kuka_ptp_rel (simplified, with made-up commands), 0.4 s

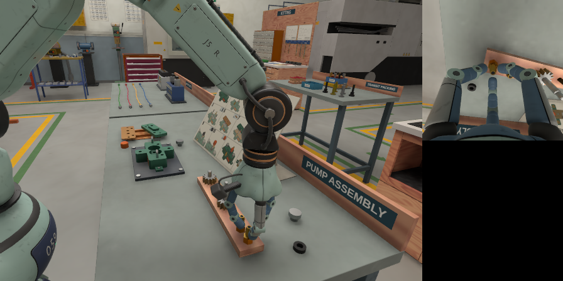R joints 21 33 94 4 46 -99, 479 -192 58, -1 1 -100, 25 97 0, 23, tips 0 -20 147, 17 10 147, -17 10 147. Torso joints 274. Base. Camera 263 -536 409, 32 87 -38, 94 -33 2

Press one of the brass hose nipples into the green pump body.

PTP_REL {A1 -0.03, A2 0.58, A3 0.04, A4 0.05, A5 -0.61, A6 -0.04}
GRIP(23.4)
